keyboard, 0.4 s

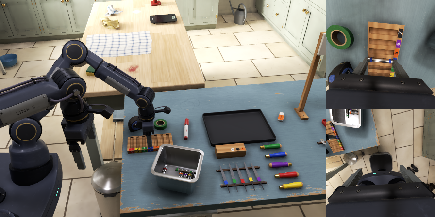R -247 604 601, 0 100 0, -5 0 -100, 110. L -99 895 947, 1 100 0, 8 0 -100, 70. Camera 928, -3 61 79, 100 4 0

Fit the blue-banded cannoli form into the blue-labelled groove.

L> s1 z12
